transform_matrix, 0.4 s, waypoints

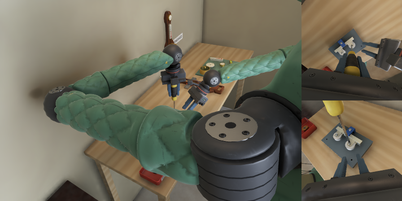R 637 -135 71, 19 64 -74, 96 -28 0, 30. L 658 -72 197, 0 0 -100, -45 -89 0, 29. Camera -56 457 848, 69 -38 -61, -55 -83 -10
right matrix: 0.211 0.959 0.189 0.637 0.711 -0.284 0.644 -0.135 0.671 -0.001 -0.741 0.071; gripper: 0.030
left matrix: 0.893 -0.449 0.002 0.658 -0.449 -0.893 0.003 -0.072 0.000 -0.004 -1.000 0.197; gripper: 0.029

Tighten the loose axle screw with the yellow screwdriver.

right matrix: 0.211 0.959 0.189 0.637 0.710 -0.283 0.644 -0.135 0.671 -0.002 -0.741 0.071
left matrix: 0.923 0.386 0.002 0.657 0.386 -0.923 0.004 -0.072 0.003 -0.003 -1.000 0.197; gripper: 0.000
